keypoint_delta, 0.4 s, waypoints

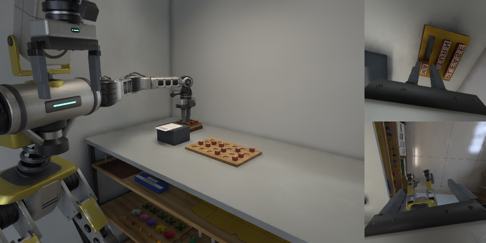R -215 60 490, 0 100 0, -45 0 -89, 110. L 20 336 1334, 0 100 0, 68 0 74, 25. Base. Camera 396, 0 25 97, 100 0 0

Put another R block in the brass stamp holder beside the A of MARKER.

R500500500 L573483399514500487491502521 B500500500
